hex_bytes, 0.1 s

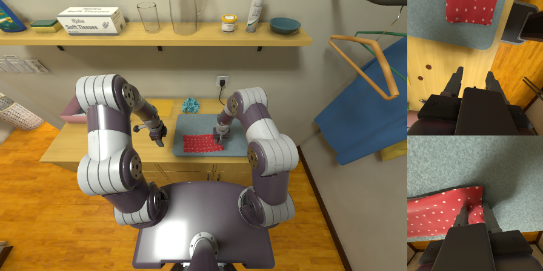R 99 753 439, -3 100 0, 100 3 2, 36. L -234 658 391, 0 100 0, -1 0 -100, 54. Base. Head 0 57. Camera 1678, 0 84 54, 100 0 0

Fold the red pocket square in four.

8047E58017EA7F67FCB857FE7FC8028008008006C1800800800800800
